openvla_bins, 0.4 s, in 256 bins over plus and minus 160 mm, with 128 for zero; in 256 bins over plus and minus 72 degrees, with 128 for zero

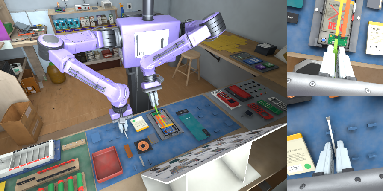R -99 161 765, 4 83 56, -91 26 -32, 12. L 59 43 842, 19 96 21, -92 25 -31, 10. Base. Camera 618, 0 -78 -62

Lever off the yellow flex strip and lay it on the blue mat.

135 112 118 128 128 128 32 128 128 128 128 128 128 0 128 128 128
